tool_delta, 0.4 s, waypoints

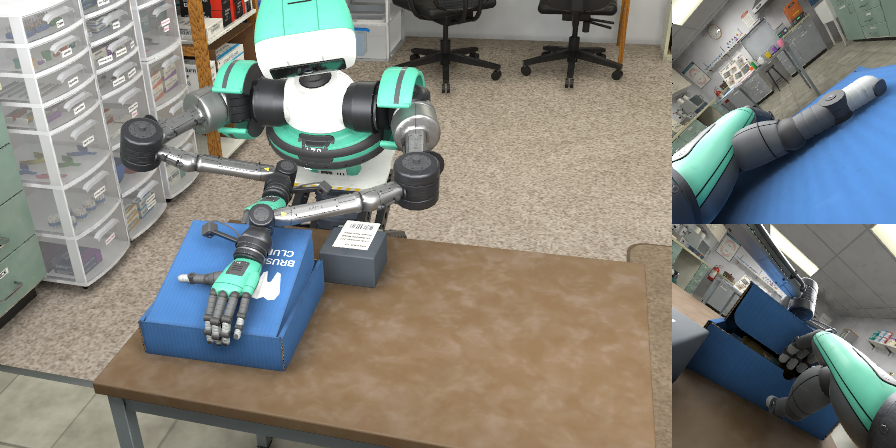R -190 856 1414, -15 74 -66, -17 -68 -72, 50, tips 15 14 125, 21 80 125, 4 77 125, -13 79 121, -28 81 110. L -254 876 1173, -14 92 -35, 29 38 88, 54, tips 123 -18 41, 20 -88 125, 4 -85 126, -13 -92 121, -33 -92 108. Base. Camera 926, -3 49 87, 100 5 0

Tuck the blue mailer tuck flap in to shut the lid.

R500502500500500500504t500500500i500501500m499508500r500500500l500500500 L501504506502498503499t495501519i500503500m500501500r500500500l500500500 B500500500
